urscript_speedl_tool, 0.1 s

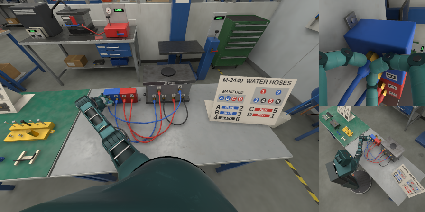R -365 576 518, 23 51 83, 63 -73 27, 10, tips 0 -18 136, 5 3 128, -14 8 137. Base. Camera 634, 0 78 63, 100 0 0

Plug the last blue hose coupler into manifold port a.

speedl(in_tool([0.004, 0.004, 0.010, 0.00, 0.00, 0.00]), a=5)
rq_move(255)
set_thumb([0.000, -0.050, 0.030])
set_index([0.012, 0.001, 0.001])
set_middle([-0.070, 0.040, 0.050])
set_base([0.000, 0.000, 0.00])
